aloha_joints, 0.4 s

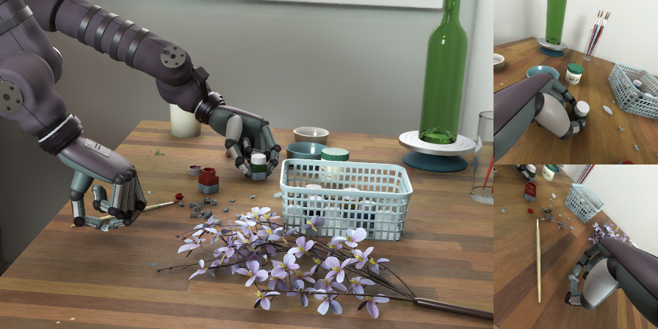R joints 44 28 9 113 -17 -7 -19, 515 -531 12, 4 -1 -100, 99 -16 4, 1, tips 16 27 122, 17 50 123, 7 36 70, -9 35 61, -23 34 55. L joints -32 98 -25 23 49 14 19, 799 -287 20, 8 -77 -63, -99 -11 0, 8, tips 12 -25 139, 13 -60 140, 7 -38 66, -9 -36 57, -23 -36 52. Torso joints 475. Camera 450 -1666 473, 22 93 -30, 97 -22 4
[-0.557, 1.714, -0.439, 0.399, 0.862, 0.242, 0.328, 0.07, 0.012, -0.025, 0.139, 0.013, -0.060, 0.140, 0.007, -0.038, 0.066, -0.009, -0.036, 0.057, -0.023, -0.036, 0.052, 0.776, 0.496, 0.150, 1.968, -0.305, -0.129, -0.324, 0.01, 0.016, 0.027, 0.122, 0.017, 0.050, 0.123, 0.007, 0.036, 0.070, -0.009, 0.035, 0.061, -0.023, 0.034, 0.055, 0.475]

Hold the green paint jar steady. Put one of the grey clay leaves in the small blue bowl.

[-0.405, 1.384, 0.037, 0.895, 1.011, 0.039, -0.332, 0.00, 0.015, -0.054, 0.129, 0.019, -0.030, 0.125, 0.007, -0.038, 0.066, -0.009, -0.037, 0.057, -0.023, -0.036, 0.052, 0.652, 0.400, 0.123, 1.969, -0.275, -0.061, -0.307, 0.00, 0.016, 0.028, 0.121, 0.017, 0.047, 0.121, 0.007, 0.036, 0.070, -0.009, 0.034, 0.061, -0.023, 0.034, 0.055, 0.475]
